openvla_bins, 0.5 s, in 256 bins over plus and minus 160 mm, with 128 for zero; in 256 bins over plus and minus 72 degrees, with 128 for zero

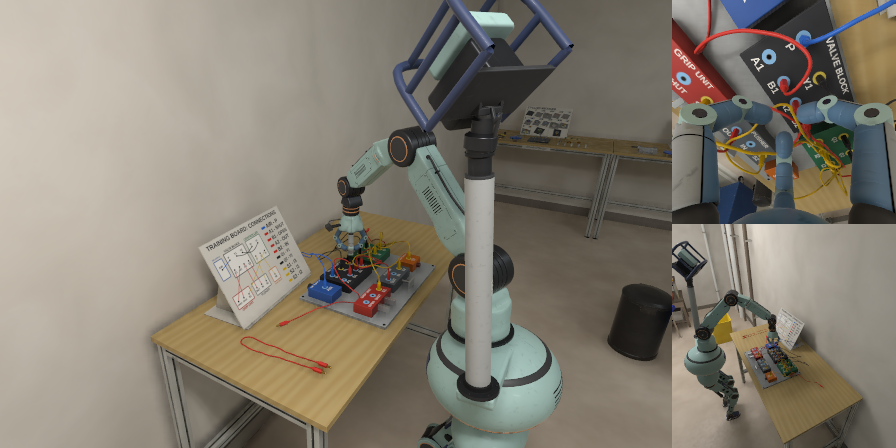R 53 100 1543, 0 92 39, 1 -39 92, 27, tips 0 -21 133, 19 11 133, -18 11 133. Base. Camera 1661, 0 -92 -39

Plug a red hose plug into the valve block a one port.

125 132 118 126 120 119 39 128 129 128 127 127 128 129 127 128 128 128 128
